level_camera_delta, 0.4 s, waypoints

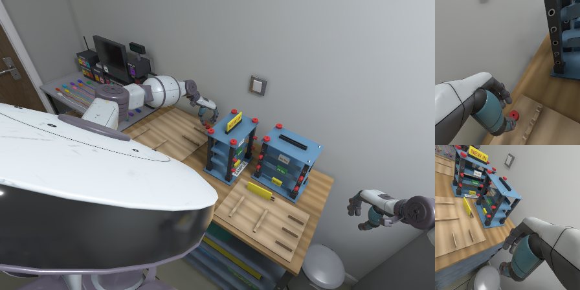R 522 694 415, 0 100 1, -3 -1 100, 31, tips 22 32 153, 33 84 154, 9 83 154. L -16 822 1114, 0 100 0, -93 0 -37, 34, tips 22 -31 153, 34 -85 154, 9 -85 154. Base. Camera 890, 3 67 74, 100 -5 0

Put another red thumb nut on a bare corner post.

R500500500500500500499t500500500i500500500m500500500 L502541501500500500499t500500500i500501500m500500500 B500500500
